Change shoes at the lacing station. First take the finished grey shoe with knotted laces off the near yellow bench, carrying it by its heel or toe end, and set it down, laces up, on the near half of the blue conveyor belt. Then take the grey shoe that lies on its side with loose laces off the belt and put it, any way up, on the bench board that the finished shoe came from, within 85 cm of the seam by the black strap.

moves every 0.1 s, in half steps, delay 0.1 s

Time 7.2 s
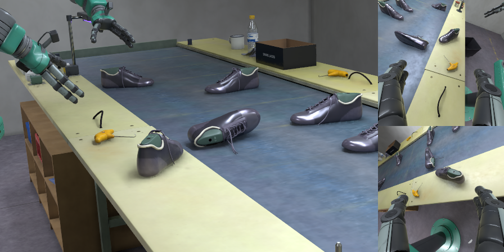C515 R418569641555563555534543416126t500425646i512574647m488574647e326495617 L428569814534557425416481449126t500575645i512426647m488426647e346510854

hold
R511510507498496500500t500506500i500494500m500494500
R527524514494492500500t500512500i500489500m500489500
R548540522484480501500i500489500m500489500
R565552529470466502500t500510499i500489499m500490499
R575560534462456503500t500507500i500496500m500496500
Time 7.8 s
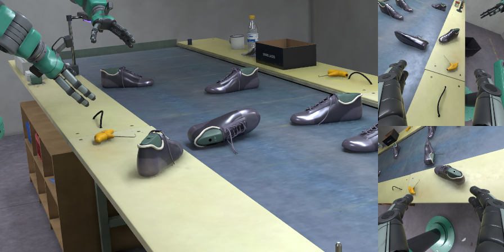C515 R426576645548568555544536418109t500436646i512563647m488563647e335496617 L428569814534557425416481448126t500575645i512426647m488426647e346510854

R581566536460450501500t500506500i500496500m500496500
R583566539460448499500t500498501i500497500m500497500
R585568539460446499500t500509502i500487501m500487501
R583566539462446499500t500500499i500498500m500498500
R579564536464448499500t500506500i500496500m500496500
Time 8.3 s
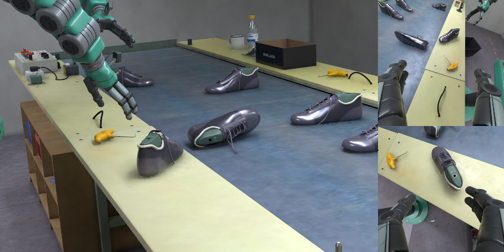C515 R447594654521587544579511440092t500444647i512553647m488553647e376498629 L428568814534557425416482448126t500575645i512426647m488426647e346509854

R571556532470456496500t500498498i500505499m500504499
R561550529476466496500
R550540522484478497500
R537532517492490499500
R523520510t500499500
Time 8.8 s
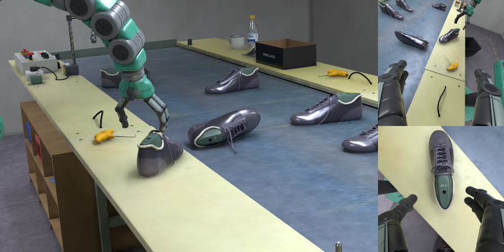C515 R463608662508595530595501468095t500444645i512556646m488555646e403507646 L428568814534557425416482448126t500575645i512426647m488426647e346509854

R510508503498500496500
R504500500
hold
Rt500502500i500499500m500499500
R500514504t500506500i500494500m500494500
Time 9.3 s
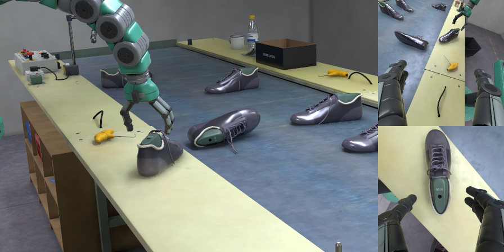C515 R465610663510595528595499468096t500443645i512556646m488555646e406509648 L428568814534557425416481448126t500575645i512426647m488426647e346510854

R503538508
R503562512i500494500m500494500
R503582514i500494500m500494500
R503584512500500500500t500501500i500494500m500494500
R501574510t500502500i500494500m500494500
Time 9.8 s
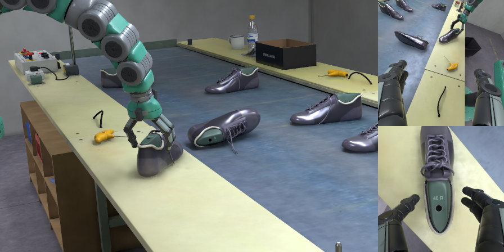C515 R466625665509595528595500469082t500448645i512548646m488548646e410516649 L428568814534557425416482448126t500575645i512426647m488426647e346510854

R502558506t500503500i500495500m500495500
R502542502t500504500i500495500m500495500
R502522500t500504500i500495500m500495500
R500508500t500504500i500495500m500495500
R500500500t500504500i500495500m500495500
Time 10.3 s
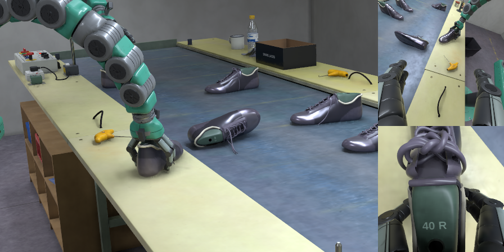C515 R466637666509595529595500469071t500453645i512541646m488540646e415525648 L428568814534557425416482448126t500575645i512426647m488426647e346510854

Rt500504500i500495500m500495500
Rt500505500i500495500m500495500
Rt500505500i500500501m500495500
Rt500507500i500495500
Rt500520497i500485497m500486497
Rt500532493i500475494m500477495
Rt500534491i500474493m500474493
Rt500535490i500472493m500473493
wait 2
R502490500
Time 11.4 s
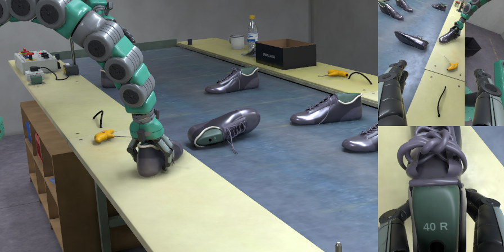C515 R466637666509595528595500469060t500459645i512536646m488535646e415525648 L428568814534557425416481448126t500575645i512426647m488426647e346510854

R502478500
R500460500
R500444502
R500440502
R500446502
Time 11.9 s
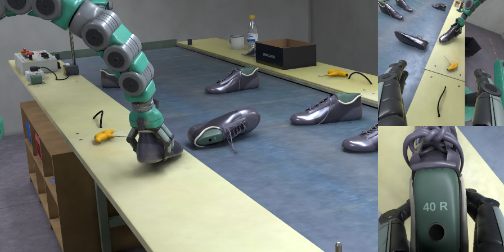C515 R467628667510596527595499468060t500459645i512536647m488535646e413520650 L428568814534557425416481448126t500575645i512426647m488426647e346510854

R500452502
R500460502
R500474502
hold
hold
